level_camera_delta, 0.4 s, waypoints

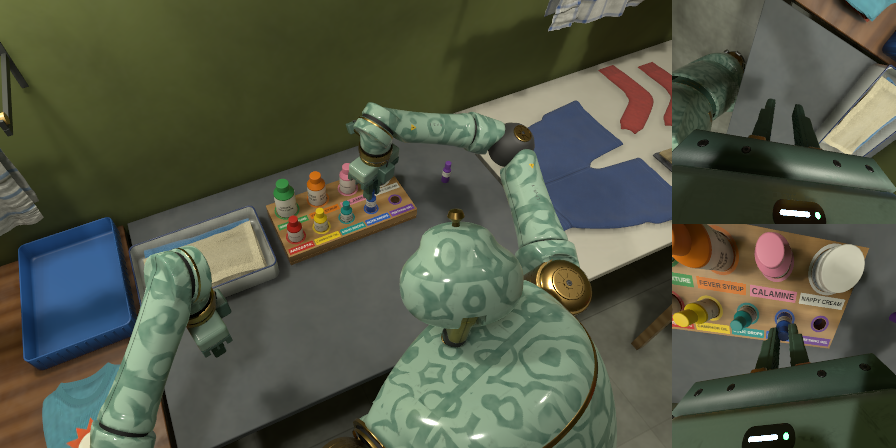R 47 867 748, -4 100 5, 71 -1 71, 14. L -235 776 347, 0 100 1, -59 -1 81, 25. Base. Camera 967, -3 80 60, 100 4 0

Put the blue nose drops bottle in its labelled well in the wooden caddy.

R500504499500500500496 L500500500501500501500 B500500500
